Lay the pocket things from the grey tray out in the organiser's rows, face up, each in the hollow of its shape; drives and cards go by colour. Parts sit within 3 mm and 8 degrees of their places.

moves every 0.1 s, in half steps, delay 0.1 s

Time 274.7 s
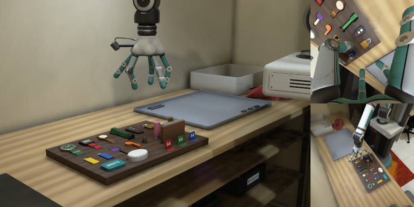C514 R496556547499600500576501565081t500451647i613463629m528539647r471539647l388464630e572434526

R608472556501524498500
R610490556501524498500
R608502556501522498500
R603508552501522498500
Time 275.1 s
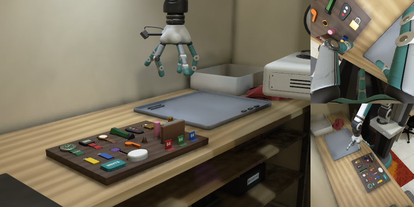C514 R519550559500600500586500551081t500451647i613463629m528539647r471539647l388464630e590426526

R590510546500520500500
R574510538500516500500
R554512528501512498500
R536514518501506498500
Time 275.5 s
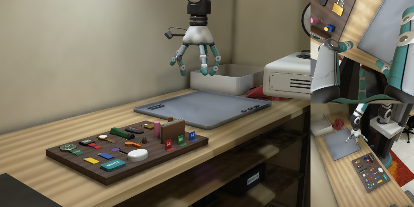C514 R537552568499600500592501539081t500451647i613463629m528539647r471539647l388464630e600423525

R520510511
R507506504500502500500
hold
R502502501
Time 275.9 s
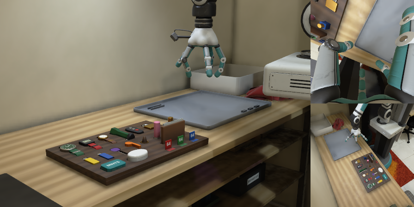C514 R540553570500600500593500536081t500451647i613463629m528539647r471539647l388464630e601423526

hold
hold
hold
hold
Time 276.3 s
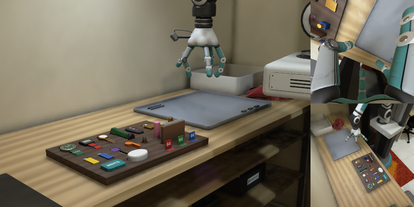C514 R540553570500600500593500536081t500451647i613463629m528539647r471539647l388464630e600423526

hold
hold
hold
hold
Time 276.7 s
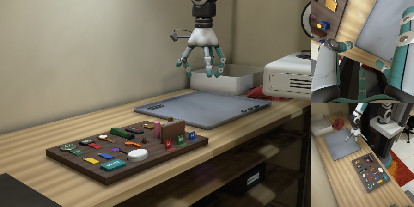C514 R540553570500600500593500536081t500451647i613463629m528539647r471539647l388464630e600423526

done
